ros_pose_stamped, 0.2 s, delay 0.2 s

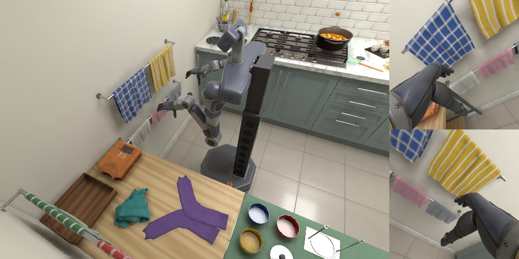R 419 -199 977, 34 0 -94, 94 0 34, 96, tips 15 -12 123, 21 106 124, 4 106 125, -13 107 122, -28 104 102. L 419 200 977, 34 1 -94, -94 0 -34, 96, tips 15 12 123, 21 -106 124, 4 -106 125, -13 -107 122, -28 -104 102. Base. Camera -216 988 1899, 32 -58 -75, -90 -43 -6
right_pose: {position: {x: 0.4189, y: -0.1991, z: 0.9772}, orientation: {x: 0.696, y: 0.697, z: 0.122, w: 0.120}}
right_gripper: {position: 0.0960}
right_thumb: {thumb_x: 0.0150, thumb_y: -0.0120, thumb_z: 0.1231}
right_index: {index_x: 0.0211, index_y: 0.1057, index_z: 0.1242}
right_middle: {middle_x: 0.0040, middle_y: 0.1064, middle_z: 0.1253}
right_ring: {ring_x: -0.0125, ring_y: 0.1067, ring_z: 0.1216}
right_little: {little_x: -0.0282, little_y: 0.1044, little_z: 0.1022}
left_pose: {position: {x: 0.4193, y: 0.2000, z: 0.9775}, orientation: {x: -0.696, y: 0.697, z: -0.120, w: 0.124}}
left_gripper: {position: 0.0960}
left_thumb: {thumb_x: 0.0151, thumb_y: 0.0120, thumb_z: 0.1231}
left_index: {index_x: 0.0211, index_y: -0.1057, index_z: 0.1242}
left_middle: {middle_x: 0.0040, middle_y: -0.1062, middle_z: 0.1253}
left_ring: {ring_x: -0.0125, ring_y: -0.1069, ring_z: 0.1215}
left_little: {little_x: -0.0281, little_y: -0.1044, little_z: 0.1022}
base: {forward: 0.0000, left: 0.0000, turn_left: 0.000}

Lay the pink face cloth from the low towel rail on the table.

right_pose: {position: {x: 0.4188, y: -0.1995, z: 0.9400}, orientation: {x: 0.696, y: 0.697, z: 0.122, w: 0.120}}
right_index: {index_x: 0.0211, index_y: 0.1056, index_z: 0.1243}
right_ring: {ring_x: -0.0126, ring_y: 0.1067, ring_z: 0.1216}
left_pose: {position: {x: 0.4194, y: 0.1998, z: 0.9396}, orientation: {x: -0.696, y: 0.697, z: -0.121, w: 0.124}}
